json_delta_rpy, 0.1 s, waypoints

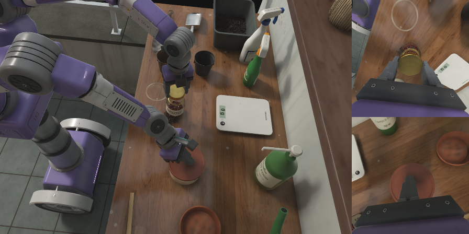R 664 -204 93, 54 -12 -83, -24 -97 -1, 0. L 600 37 139, 1 0 -100, 92 38 1, 59. Camera 608 -512 862, 0 52 -85, 99 9 5

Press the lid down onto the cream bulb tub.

{"right": {"position": {"x": -1.6, "y": 3.8, "z": 22.7}, "rotation": {"roll": 0.0, "pitch": 2.7, "yaw": 0.5}, "grip": 0.10}, "left": {"position": {"x": 2.3, "y": -0.3, "z": -0.9}, "rotation": {"roll": 0.1, "pitch": 0.1, "yaw": -0.6}, "grip": 0.53}}
